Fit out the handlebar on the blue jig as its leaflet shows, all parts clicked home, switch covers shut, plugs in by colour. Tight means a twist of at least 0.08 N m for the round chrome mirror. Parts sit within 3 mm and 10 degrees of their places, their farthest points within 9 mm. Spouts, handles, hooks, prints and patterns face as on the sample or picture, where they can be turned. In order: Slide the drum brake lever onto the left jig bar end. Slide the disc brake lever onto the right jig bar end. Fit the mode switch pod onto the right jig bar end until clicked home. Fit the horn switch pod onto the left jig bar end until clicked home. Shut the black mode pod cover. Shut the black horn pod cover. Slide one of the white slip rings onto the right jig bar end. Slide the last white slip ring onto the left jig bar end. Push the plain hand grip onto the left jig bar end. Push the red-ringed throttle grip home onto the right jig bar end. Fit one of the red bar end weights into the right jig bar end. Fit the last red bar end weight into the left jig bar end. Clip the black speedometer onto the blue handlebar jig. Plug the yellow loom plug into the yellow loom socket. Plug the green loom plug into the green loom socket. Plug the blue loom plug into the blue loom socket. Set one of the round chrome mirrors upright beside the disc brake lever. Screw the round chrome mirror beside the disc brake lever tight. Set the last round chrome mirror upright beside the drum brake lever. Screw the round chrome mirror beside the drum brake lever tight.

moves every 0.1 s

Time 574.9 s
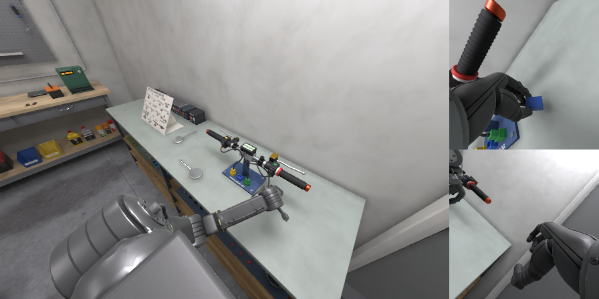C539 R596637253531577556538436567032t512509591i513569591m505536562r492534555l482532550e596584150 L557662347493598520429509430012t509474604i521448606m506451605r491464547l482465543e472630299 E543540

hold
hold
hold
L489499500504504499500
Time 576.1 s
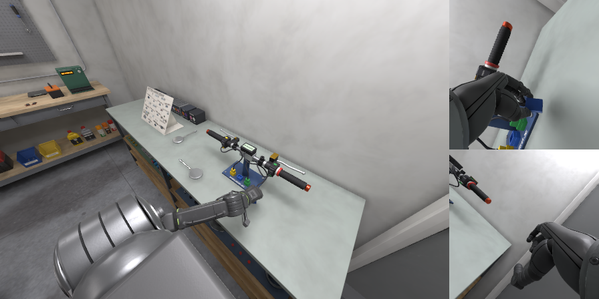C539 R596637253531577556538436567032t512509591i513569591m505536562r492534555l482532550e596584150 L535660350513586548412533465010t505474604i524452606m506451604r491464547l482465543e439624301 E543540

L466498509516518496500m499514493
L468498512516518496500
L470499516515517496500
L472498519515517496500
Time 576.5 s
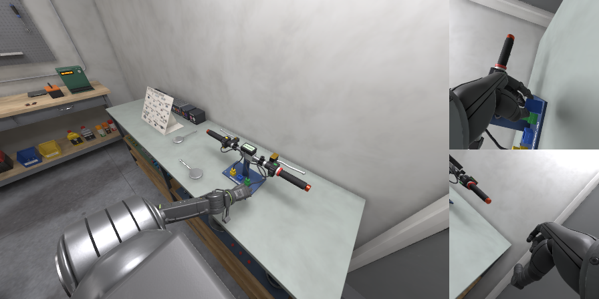C539 R596637253531577556538436567032t512509591i513569591m505536562r492534555l482532550e596584150 L525659355528576559409541491009t503474604i524454605m503451604r491464547l482465543e425617302 E543540

L474499521515518496500
L476499523516518496500
L478499525516518496500
L479499527516517496500
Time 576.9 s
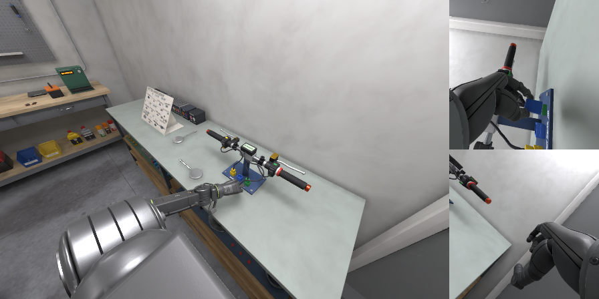C539 R596637253531577556538436567032t512509591i513569591m505536562r492534555l482532550e596584150 L518659363545563564412545517009t503474604i524454605m503451604r491464547l482465543e421614302 E543540

L480499528515517496500
L484499531515517497500
L489499533514517497500
L499499534511515498500
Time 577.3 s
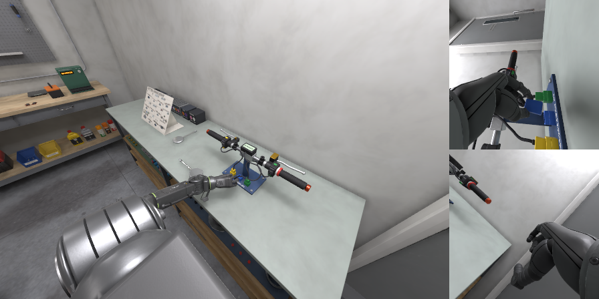C539 R596637253531577556538436567032t512509591i513569591m505536562r492534555l482532550e596584150 L514658374560549563420543542009t503474604i524454605m503452604r491464547l482465543e425614306 E543540

L508499533508512499500
L515499530505509500500t512470488i493513495m501512495
L518499527503506501500t511473491i494511496m501511496
L517500521t512470489i494514495m501512495
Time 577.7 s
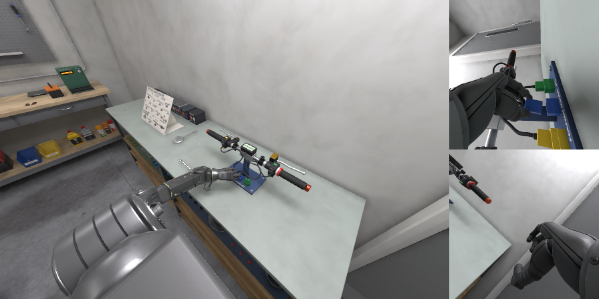C539 R596637253531577556538436567032t512509591i513569591m505536562r492534555l482532550e596584149 L519658384566545559425541553010t504474604i522452606m505451605r491464547l482465543e436614315 E543540

L515501516t512467486i495517492m500514493
L509501509t512466485i494519492m499515493
Lt511468487i494517493m497514494
L501500501500500500500t511470488i493514494m496513494r500499500
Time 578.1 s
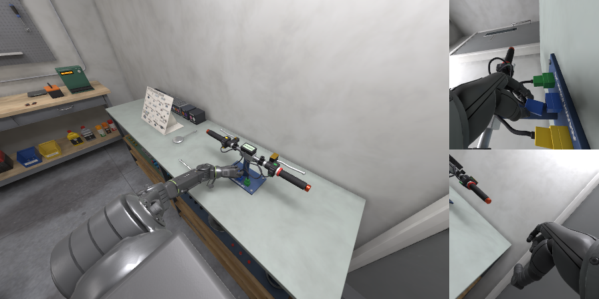C539 R596637253531577556538436567032t512509591i513569591m505536562r492534555l482532550e596584149 L522659387566546559425540553008t504474604i525455606m507451605r491464547l482465543e442614319 E543540

L500499500t511474491i493512495m497512495
Lt510481495i494509497m498508497
Lt510477493i496512495m498510496
Lt510474491i496515494m498511495
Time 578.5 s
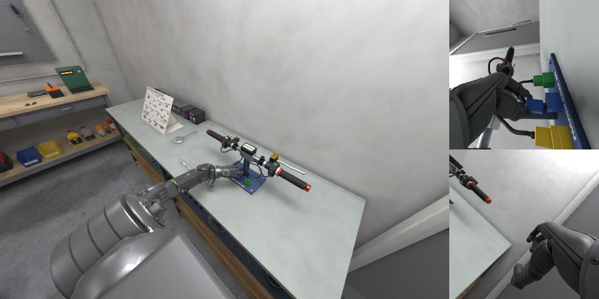C539 R596637253531577556538436567032t512509591i513569591m505536562r492534555l482532550e596584149 L523659387567546559425540553011t505475605i522451607m506451605r492463547l482465543e442614319 E543540

Lt509472490m499512495
L500499498i495515494
hold
hold
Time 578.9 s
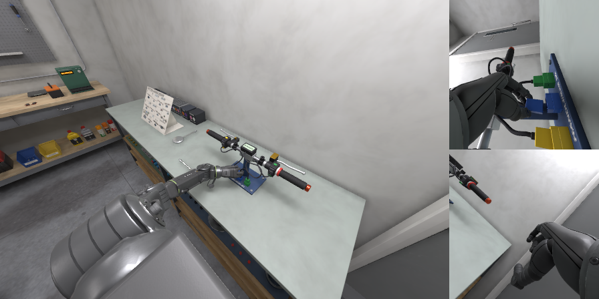C539 R596637253531577556538436567032t512509591i513569591m505536562r492534555l482532550e596584149 L523659387567546559425540553011t505475605i522452607m507452605r492463547l482465543e442614319 E543540

hold
L499499498497499495500
L498500497494498491500
L498500496493497489500
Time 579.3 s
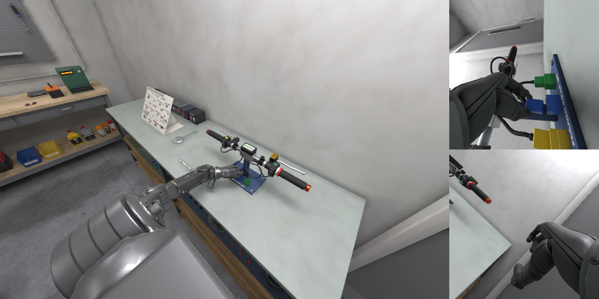C539 R596637253531577556538436567032t512509591i513569591m505536562r492534555l482532550e596584149 L522659387568544558427546550011t505475605i522452607m507452605r492463547l482465543e443615318 E543540

L498500496493497490500
L499500497496498493500
L499500499498499496500
hold
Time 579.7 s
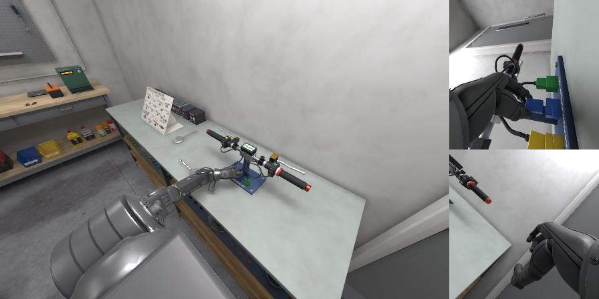C539 R596637253531577556538436567032t512509591i513569591m505536562r492534555l482532550e596584149 L522659386570542558430554546011t505475605i522452607m507452605r492463547l482465543e445617316 E543540

hold
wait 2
L500501499500499499500
L500503499500498499500
L500505499
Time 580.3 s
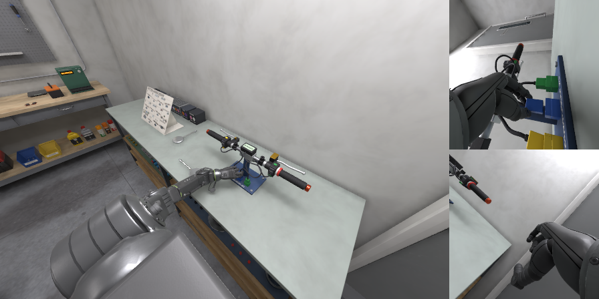C539 R596637253531577556538436567032t512509591i513569591m505536562r492534555l482532550e596584149 L522660386570541558430555546011t505475605i522452607m507452605r492463547l482465543e445617316 E543540

L499506499
L500505499
hold
Lt509471489m498512494
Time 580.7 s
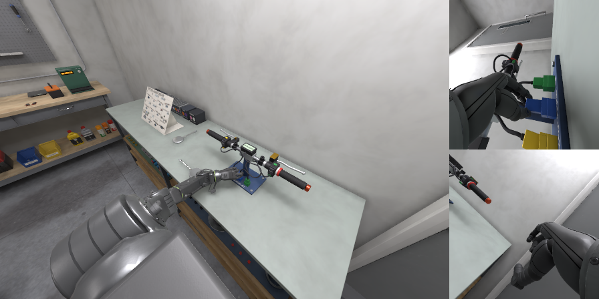C539 R596637253531577556538436567032t512509591i513569591m505536562r492534555l482532550e596584150 L523661386570541559430555545011t505475605i522452607m507452605r492463547l482465543e447618316 E543540

Lt510468488i495517493m498514494
L499501499t511466486i495519492m498515493
Lt511465484m497515492
Li495521491m496516492
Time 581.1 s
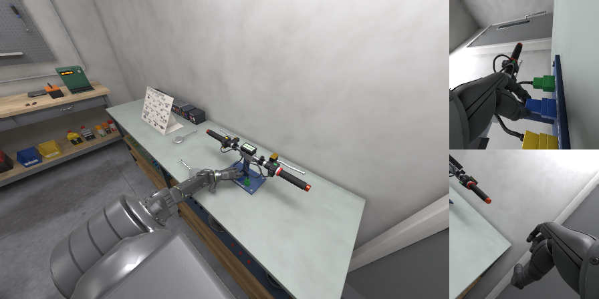C539 R596637253531577556538436567032t512509591i513569591m505536562r492534555l482532550e596584150 L523661386570541559430555545011t505475605i518450607m508452605r492463547l482465543e447618316 E543540

Lt511464484
L498501499498500501500
L498500500495500504500
L498500501493500506500i493519492
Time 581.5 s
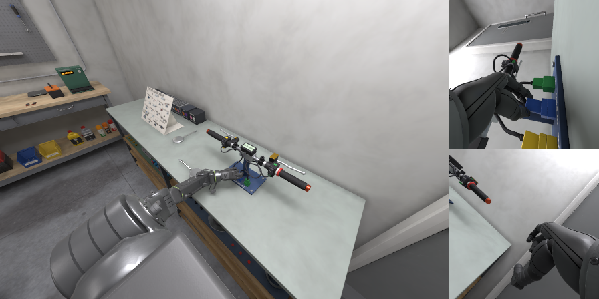C539 R596637253531577556538436567032t512509591i513569591m505536562r492534555l482532550e596584150 L523661386569542558429555544009t504474605i524452607m507452605r492463547l482465543e446617316 E543540

L498502501494500506500
L497504500
L498506499i496522491
L498508499
